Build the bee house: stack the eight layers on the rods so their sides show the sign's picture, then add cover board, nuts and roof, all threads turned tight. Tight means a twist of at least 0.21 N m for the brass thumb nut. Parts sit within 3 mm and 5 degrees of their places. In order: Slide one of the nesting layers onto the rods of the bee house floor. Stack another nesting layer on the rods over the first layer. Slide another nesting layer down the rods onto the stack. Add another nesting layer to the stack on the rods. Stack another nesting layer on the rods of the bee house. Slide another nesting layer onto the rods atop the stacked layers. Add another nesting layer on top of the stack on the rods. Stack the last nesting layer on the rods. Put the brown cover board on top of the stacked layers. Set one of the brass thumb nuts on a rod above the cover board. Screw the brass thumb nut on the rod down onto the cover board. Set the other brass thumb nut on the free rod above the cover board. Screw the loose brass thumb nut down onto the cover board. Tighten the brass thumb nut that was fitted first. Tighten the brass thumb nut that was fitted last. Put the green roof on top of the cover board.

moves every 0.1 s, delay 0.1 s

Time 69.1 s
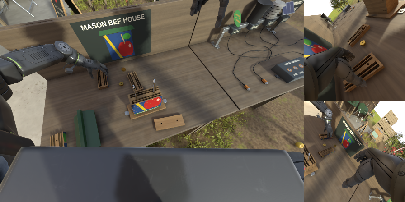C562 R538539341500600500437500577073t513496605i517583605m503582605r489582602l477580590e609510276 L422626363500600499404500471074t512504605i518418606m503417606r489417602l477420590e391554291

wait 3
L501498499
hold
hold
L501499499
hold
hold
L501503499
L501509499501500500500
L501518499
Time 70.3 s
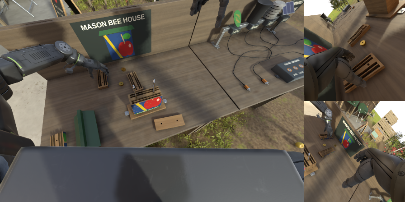C562 R538539341500600500437500577073t513496605i517583605m503582605r489582602l477580590e609510276 L422626363500600500404500471074t512504605i518418606m503417606r489417602l477420590e392554291

L501525500
L501525500
L501521499t500499500i500502500m500501500r500502500l500504502
L501513499t500493500i500507500m500507500r500508500l500509502
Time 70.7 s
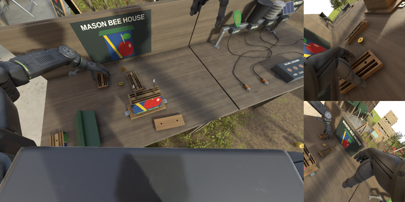C562 R538539341500600500437500577073t513496605i517583605m503582605r489582602l477580590e609510276 L423633364500600500404500471074t512504605i518418606m503417606r489417602l477420590e393558293

Lt500490500i500511500m500511500r500511500l500511502
Lt500490499i500510499m500511499r500511500l500504500
Lt500491499i500509499m500510499r500504500l499501500
Lt500504500i500499500m500505500r500505500l500499500
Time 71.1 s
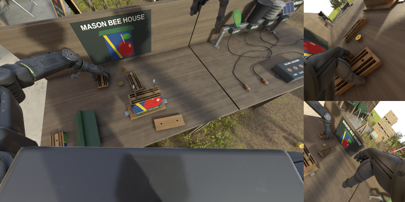C562 R538539341500600500437500577073t513496605i517583605m503582605r489582602l477580590e609510276 L423636364500600500404500471056t513496605i518428605m503427606r489428602l477429592e394560293

Lt500494500i500503500m500501500r500501500l500501500
Lt501480499i500508500m500503499r500502500
Lt502467496i499515499m500505499r500503499
Lt502467494i499516498m500507498l500502500
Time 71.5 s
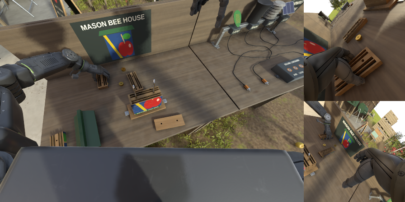C562 R538539341500600500437500577073t513496605i517583605m503582605r489582602l477580590e609510276 L423636364500600500404500471054t513496605i518429605m503429605r489429602l477430592e394560293

L500498499t501468494i500518498m500509499
L500494499r501505500
L501488498500501500500i500519498m501510499l500502500
L507477496500506500500t500469494e498487501
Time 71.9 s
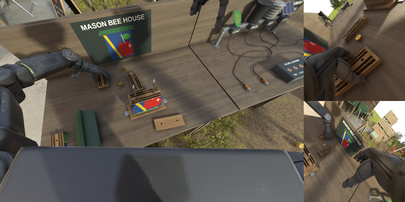C562 R538539341500600500437500577073t513496605i517583605m503582605r489582602l477580590e609510276 L423636364500600500404500471052t514494605i518429605m503429605r489429602l477430592e394560293

L514467492500512500500e498480502
L527459487500519500500
L538455481500525500500m500509498l500503500
L547454477500528500500
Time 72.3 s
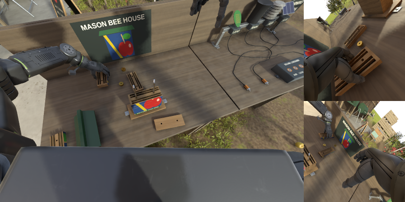C562 R538539341500600500437500577073t513496605i517583605m503582605r489582602l477580590e609510276 L426628362500600500402500480052t514494605i518429605m504429605r490430602l477431591e393555293

L551454475500529500500
L554455474500530500500t499468493l500503501
Re499500501 L555456473500530500500e514479513
L556457472499530500500e517479515
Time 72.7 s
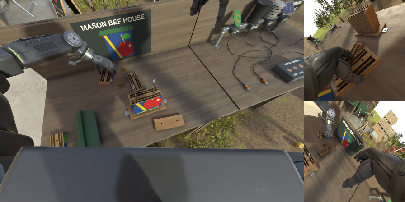C562 R538539341500600500437500577073t513496605i517583605m503582605r489582602l477580590e609510276 L439616356500600501400500506052t514494605i518429605m503430605r490430602l477432591e393548294

L555457472499530500500t498468494l501501500e521480518
L555457471499530500500e524481519
L555457470500530500500e526481519
L554458468500530500500e528479518
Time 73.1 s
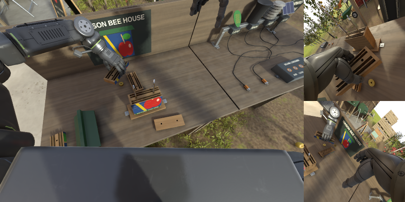C562 R538539341500600500436500577073t513496605i517583605m503582605r489582602l477580590e609510275 L458601347500600500409500541052t513494605i518430605m503430605r490430602l477431592e399542298

L552458466500530500500e532472518
L549458463500530500500e533470516
L546458459499530500500e534463512
L541459454499530500500e532461507
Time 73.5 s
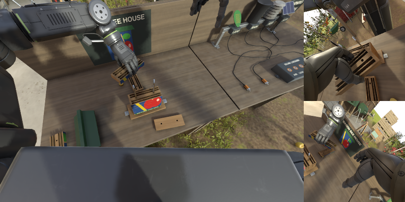C562 R538539341500600500437500577073t513496605i517583605m503582605r489582602l477580590e609510275 L474588337500600501426499568052t512494605i518430606m503430605r490430602l477431592e407534304

L535463450499530500500e532456503
L528473452499529500500e530460500
L521485458499527500500e528467500
L513498471499520500500e521481501
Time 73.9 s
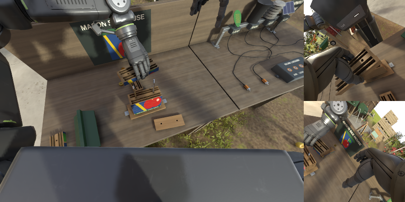C562 R538539341500600500436500577073t513496605i517583605m503582605r489582602l477580590e609510275 L486577323500600501451499587052t512494605i518430606m503430605r490430602l477431592e416521305

L507507483499513499500t501468494e514493503
L502508492e507500503
Le503502502
hold
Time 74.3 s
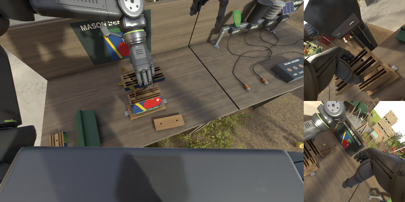C562 R538539341500600500437500577073t513496605i517583605m503582605r489582602l477580590e609510276 L489577316500600500468500595052t512494605i518430606m503430605r490430602l477431592e422517306

hold
hold
hold
hold
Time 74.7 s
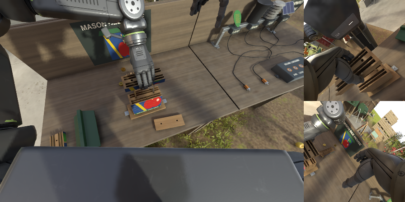C562 R538539341500600500437500577073t513496605i517583605m503582605r489582602l477580590e609510276 L489578316500600500469500595052t512494605i518430606m503430605r490430602l477431592e422517306

hold
L499500499
L498500499
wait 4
L500502499
L501505499
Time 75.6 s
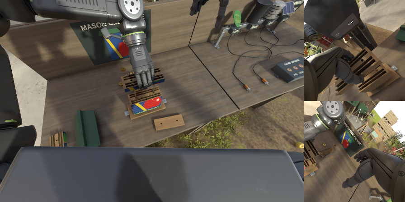C562 R538539341500600500437500577073t513496605i517583605m503582605r489582602l477580590e609510275 L489578316500600500469500595052t512494605i518430606m503430605r490430602l477431592e422517306

L501508499
L501508499
L500508499
L500506499
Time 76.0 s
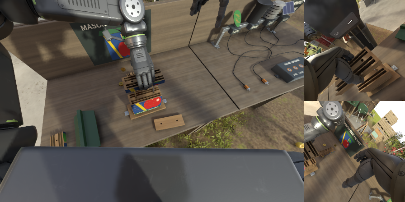C562 R538539341500600500437500577073t513496605i517583605m503582605r489582602l477580590e609510276 L490580316500600500469500595052t512494605i518430606m503430605r490430602l477431592e422518306

L499504499501500500500
Lt502468494r499504499l499501500
hold
hold
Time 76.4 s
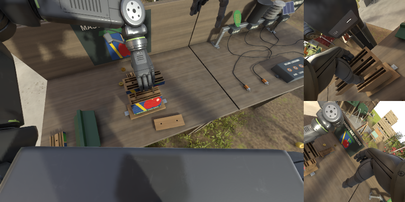C562 R538539341500600500437500577073t513496605i517583605m503582605r489582602l477580590e609510275 L490582316500600500469500595052t512494605i518430606m503430605r490430602l477431592e422519307

L500504499r500504500l500502500
L500510499
L500521499e504509505
L499530499e505514507
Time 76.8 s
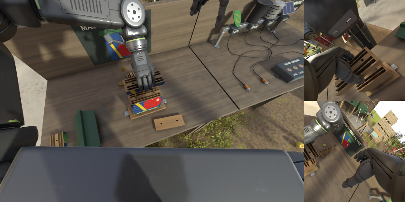C562 R538539341500600500437500577073t513496605i517583605m503582605r489582602l477580590e609510276 L490583316500600500469500595052t513494605i518430606m503430605r489430602l477431591e422519307

L499539499e505518508
L499543499t500468494i500517497m500508499l501503501e505522509
L499540499e505521508
L499532499e504516506
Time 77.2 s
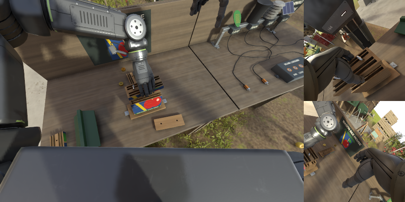C561 R538539341500600500437500577073t513496605i517583605m503582605r489582602l477580590e609510276 L490594316500600500469500595052t514495605i518430605m503430605r489430602l477431591e423524309

L499523499l501501500
L500516498t499475497i500513499m500506499
L500509498t500492500i500504500m500502500r500501500l500501500
L499505499t500501500i500499500m500499500r500499500l499500500
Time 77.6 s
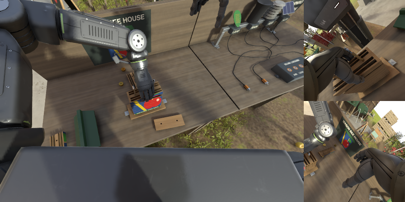C562 R538539341500600500437500577073t513496605i517583605m503582605r489582602l477580590e609510275 L490603316500600500469500595052t513495605i518430605m503430605r489430602l477431592e424528311

L499502499t500501500i500499500r500498500l500499500
L499500499t500501500i500498500m500498500r500498500l500498500
Lt500501500i500498500m500497500r500497500l500497500
Lt500504500i500494500m500494500r500493500l500493499
Lt500508500i500490500m500490500r500490500l500489497
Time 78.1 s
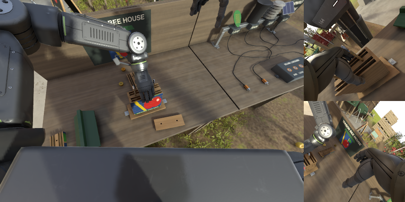C562 R538539341500600500437500577073t513496605i517583605m503582605r489582602l477580590e609510276 L490604316500600500469500595058t513498605i518427605m503427605r489428602l477429592e425529311

Lt500506500i500492500m500492500r501492500
hold
Lt499500500
Lt499499500
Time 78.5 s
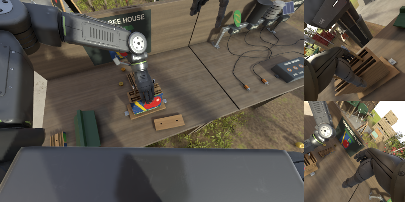C562 R538539341500600500437500577073t513496605i517583605m503582605r489582602l477580590e609510275 L490604316500600500469500595074t513505605i518418605m503418605r489418602l477418589e425529311

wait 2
R498505501500499500500 L499494499
R496512503500498500500 L499486499500500501500
R492524508500495500500 L500471499
R488537512500493500500 L500457499e497479493
R484550517500490500500 L500442499e496471489
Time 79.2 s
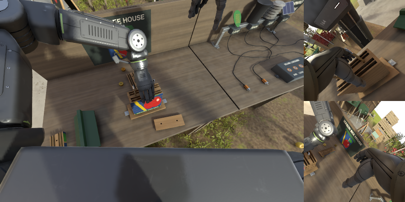C562 R538541342500600500436500577073t513496605i517583605m503582605r489582602l477580590e609511277 L490602316500600500469500595073t512504605i518418605m503418605r489418602l477418589e424528310

R482560521500488500500 L499433499500498500500e494467486
R480566523500487500500 L498435500499490500500e488469483
R479569524500486500500 L496444500499480500500e482473481
R479571524501486500500 L491459502500470500500e474480479
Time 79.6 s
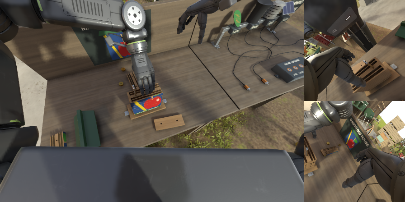C562 R532559349500600499427500568073t513496605i517583605m503582605r489582602l477580590e606517285 L490582316500600501466499594073t512504605i518418605m503418605r489418602l477418589e422518306

R479571524501486500500 L486473504500464500500e467487477
R479571524501486500500 L480486506500461500500e459500477
R479571524501486500500 L476495508500460499500e456511478
R479571524501486501500 L473503510500459499500e452522478
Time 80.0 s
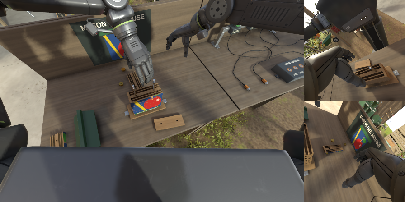C562 R526581357500600500417501556073t513496605i517583605m503582605r489582602l477580590e600526295 L486572318499600500437499577073t512504605i518418605m503418605r489418602l477418589e413513299

R479571524501486501500 L470509511500459500500e453525476
R479571524501486500500 L467514512500459500500e457522473
R480570524501487500500 L465518513500459500500e461516469
R481565522500488500500 L464520513500459500500e466511468
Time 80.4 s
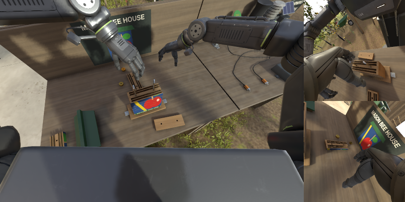C562 R520603364500600500410500543073t513496605i517583605m503582605r489582602l477580590e591540304 L478574321499600500410499543073t512504605i518418605m503418605r490418602l477418589e398519292

R483557520500489500500 L464521513500459500500e468514468
R487544515501491500500 L464521513500459500500e470518469
R491531510501494500500 L464521513501459500500e472523470
R495518505 L464521513501460500500e474526471
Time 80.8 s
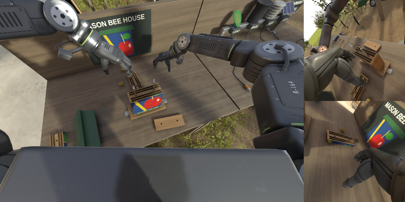C562 R515621371501600499405501531073t513496605i517583605m503582605r489582602l477580590e580555309 L466580326499600499400499500073t512504605i518418605m503418605r490418602l477418589e388524282

L464521513501459500500e477524471
L464522514501459500500e481524474
L464521514500459500500e484522476
R501500499 L464521514500459500500e487520479
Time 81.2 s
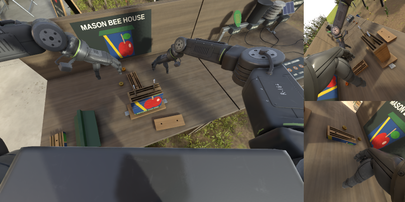C562 R514626373501600500404501529073t513496605i517583605m503582605r489582602l477580590e576559310 L455587330500600499409499458073t512504605i518418605m503418605r490418602l477418589e380531272

L464521514500459500500e490520483
L464521514501459501500e492519486
L464521514501459501500e494515489
L464521514501459501500
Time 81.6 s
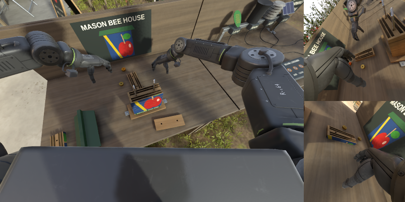C562 R514626373501600500404501529073t513496605i517583605m503582605r489582602l477580590e576559310 L444594335500600499436499423073t512504605i518418605m503418605r490418602l477418589e376538266

L463522514501459501500
L463522515501459501500
L463522515501459501500
L464521515501458501500
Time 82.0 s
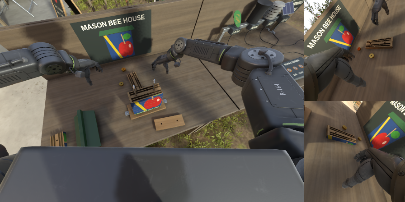C562 R514626373501600500404501529073t513496605i517583605m503582605r489582602l477580590e576559310 L434600339500600499469499405073t512504605i518418605m503418605r490418602l477418589e375542264

L464521514501458501500
L464521514500458501500e508500520
L464521514500459501500
L464521515500459501500
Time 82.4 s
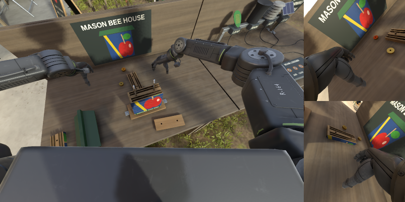C562 R514626373501600500404501529073t513496605i517583605m503582605r489582602l477580590e576559310 L421608344501600499518499402073t512504605i518418605m503418605r490418602l477418589e376543266

L464522515501459501500
L463522515501459501500
L464522514500459501500e516504530
L464521514500459501500e518503532
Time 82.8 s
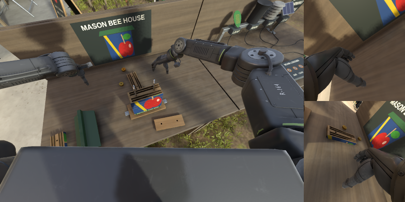C562 R514626373501600500404501529073t513496605i517583605m503582605r489582602l477580590e576559310 L409615349501600500558499419073t512504605i518418605m503418605r490418602l477418589e379544273

L465521514500459502500e520502533
L467519513500462502500e520504531
L471517511500466501500
L478513508500473501500
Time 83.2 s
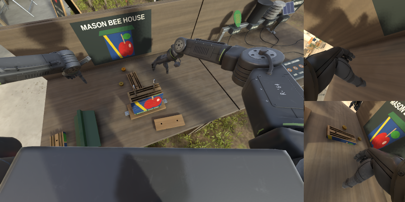C562 R514626373501600500404501529073t513496605i517583605m503582605r489582602l477580590e576559310 L398622354501600500587499450073t512504605i518418605m503418605r490418602l477418589e384545282

L485508506500481501500
L492504503500489501500
L497501501
L499500499
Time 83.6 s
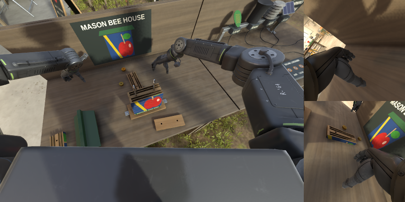C562 R514626373501600500404501529073t513496605i517583605m503582605r489582602l477580590e576559310 L392625356500600500596500473073t512504605i518418605m503418605r490418602l477418589e388547287

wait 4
L502499499
R502499498 L502498499
hold
hold
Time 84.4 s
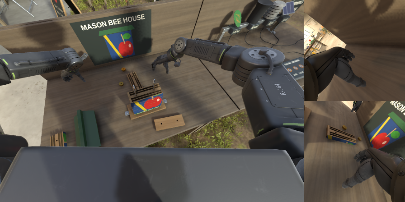C562 R514626373501600500404501529073t513496605i517583605m503582605r489582602l477580590e576559310 L391626356500600500597500474073t512504605i518418605m503418605r490418602l477418589e388547287

hold
hold
B500498503
B499493511
B498485523
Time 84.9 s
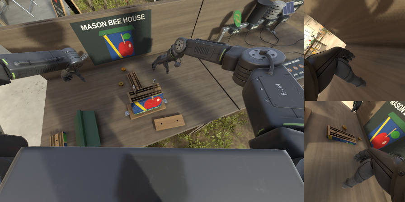C562 R514626373501600500404501529073t513496605i517583605m503582605r489582602l477580590e577559310 L392626356500600500597500474073t512504605i518418605m503418605r490418602l477418589e388547287

B496477536
B496470548
B496464558
B495459566
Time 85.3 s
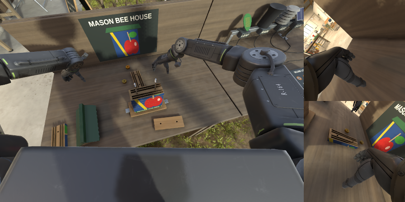C562 R514626373501600500404501529073t513496605i517583605m503582605r489582602l477580590e577559310 L392626356500600500597500474073t512504605i518418605m503418605r490418602l477418589e388547287

B495455572
B495452576
B495450578
B495450579
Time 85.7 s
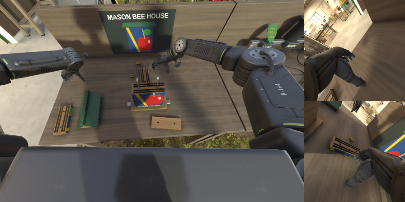C562 R514626373501600500404501529073t513496605i517583605m503582605r489582602l477580590e577559310 L392626356500600500597500474073t512504605i518418605m503418605r490418602l477418589e388547288

B495452577
B495455572
B496458566
B496463558
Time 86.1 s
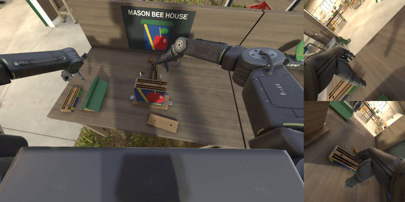C562 R514626373501600500404501529073t513496605i517583605m503582605r489582602l477580590e576559310 L391625356500600500597500474073t512504605i518418605m503418605r490418602l477418589e388547288

B496470549
B497477537
B498484525
B499492512
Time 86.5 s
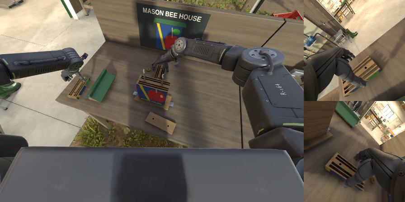C561 R514626373501600500404501529073t513496605i517583605m503582605r489582602l477580590e576559310 L391625356500600500597500474073t512504605i518418605m503418605r490418602l477418589e387547288

hold
hold
L500504499 B500500500
L502509499
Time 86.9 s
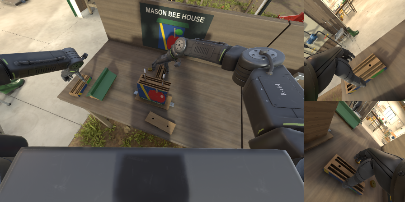C562 R514626373501600500404501529073t513496605i517583605m503582605r489582602l477580590e576559310 L392626356500600500597500474073t512504605i518418605m503418605r490418602l477418589e388547287

L503519499
L503526499
L502527499
L501523499t500498500i500503500m500503500r500502500l500502501
